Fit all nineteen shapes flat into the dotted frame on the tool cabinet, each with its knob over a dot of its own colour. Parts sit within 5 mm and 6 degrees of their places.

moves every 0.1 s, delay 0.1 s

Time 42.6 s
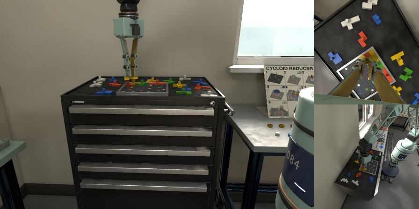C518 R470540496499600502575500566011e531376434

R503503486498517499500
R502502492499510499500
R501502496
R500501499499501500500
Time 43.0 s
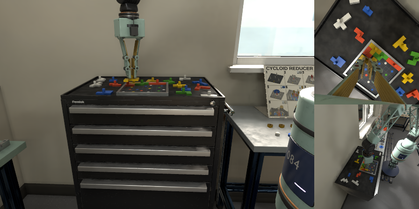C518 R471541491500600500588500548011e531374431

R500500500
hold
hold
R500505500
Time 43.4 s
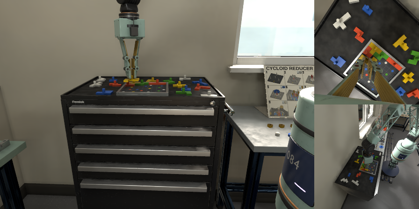C518 R471541490500600500588500547011e531374432

R500511500
R500515500
R500514499
R500511500
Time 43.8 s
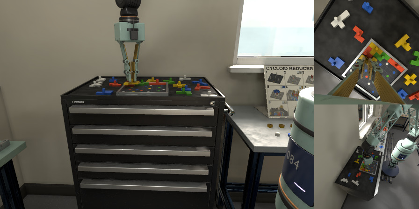C518 R471546490500600499588500548011e530376433

R499508501
R499504502
R499502501
R499502501
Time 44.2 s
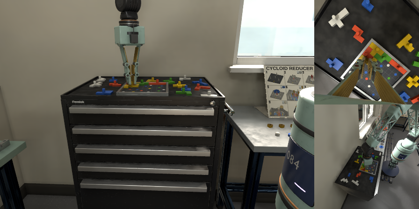C518 R471549491500600500588500548011e528378434

hold
hold
R500500500500500500510
R500500500500500500509
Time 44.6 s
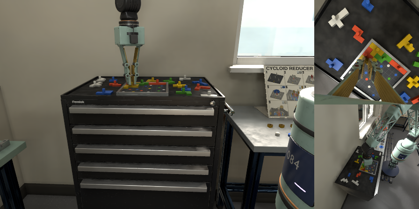C518 R471549491500600500588500547011e528378435

hold
hold
hold
hold
R500491500
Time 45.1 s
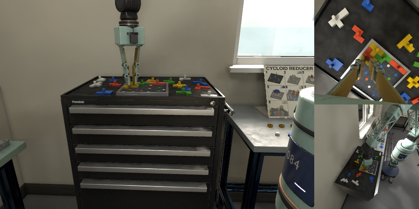C518 R471549491500600500588500547021e528378435

R501483500500500500509
R508482499500497500500
R518490497500493500500
R534495494500486500500
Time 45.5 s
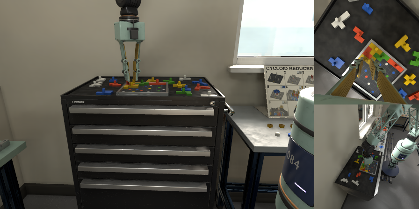C518 R472544491500600500587500549030e530375433

R548495492500481500500
R560497491500477500500
R565499490499474499500
R567499489499473499500
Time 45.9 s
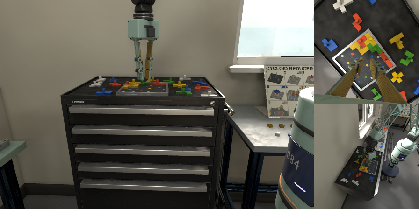C518 R490542488499600501572500569030e541367431

R568500489500473498500
R566501489500474498500
R561502489499476498500
R550506491499480497500
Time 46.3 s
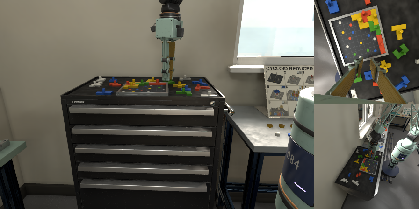C518 R518542483498600501540500592030e557358430

R538507494499485497500
R523507496500490497500
R514505498499495498500
R505503499
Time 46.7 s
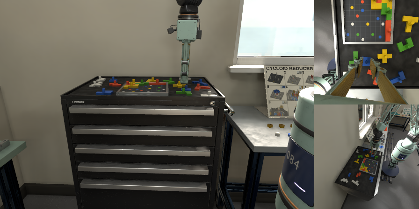C518 R534545480498600500518500598030e565356432

R501502500500500498500
hold
hold
R500506501
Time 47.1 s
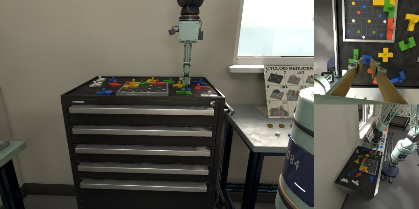C518 R536545480499600500516500599030e564357432

R500513500
R500516500
R500512500
R500506500
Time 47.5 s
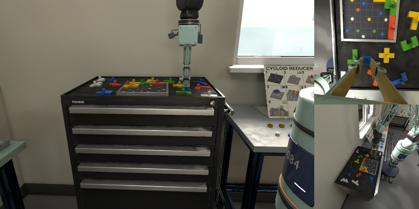C518 R536550480500600500516500599030e562359435

R500503500
hold
R500500500500500500470
hold
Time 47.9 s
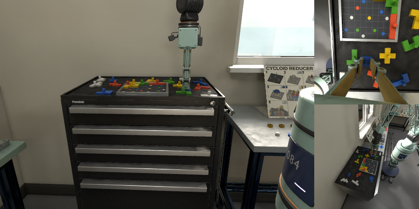C518 R536551480500600500516500599030e562360436

hold
hold
hold
hold
